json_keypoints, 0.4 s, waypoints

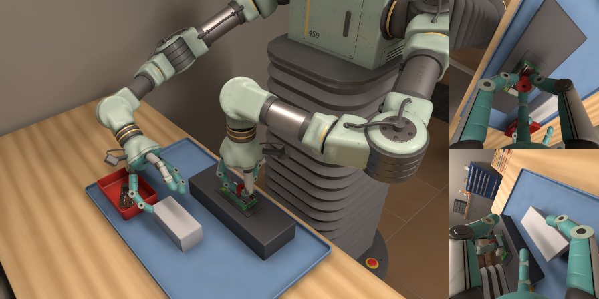R 608 -10 107, -1 86 -52, 0 -52 -86, 85, tips 0 -54 147, 42 25 147, -42 24 147. L 467 85 105, 0 0 -100, 39 92 0, 21, tips 0 18 146, 16 -9 146, -16 -11 146. Base. Camera 882 572 725, -47 -62 -62, -77 63 -4
{"right": {"points": [608.2, -113.2, 168.6, 607.4, 16.8, 151.8, 607.6, -37.6, 61.6], "thumb": [0.0, -54.4, 147.0], "index": [42.5, 24.6, 146.8], "middle": [-42.0, 24.4, 146.7]}, "left": {"points": [466.6, 85.6, 224.8, 474.6, 104.2, 104.8, 458.7, 66.8, 104.8], "thumb": [0.0, 17.7, 145.9], "index": [15.9, -8.6, 145.8], "middle": [-15.6, -11.1, 145.8]}, "base": [0.0, 0.0, 0.000]}

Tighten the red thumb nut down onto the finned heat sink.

{"right": {"points": [608.7, -113.2, 169.3, 608.1, 16.1, 151.4, 608.2, -37.2, 63.0], "thumb": [0.0, -50.1, 146.9], "index": [43.4, 24.8, 146.4], "middle": [-42.9, 24.6, 146.3]}, "left": {"points": [468.4, 84.3, 222.8, 481.3, 85.6, 102.8, 455.2, 82.8, 102.8], "thumb": [1.0, 8.4, 142.3], "index": [0.3, -4.5, 139.0], "middle": [2.9, -2.0, 135.6]}, "base": [0.0, 0.4, 0.000]}
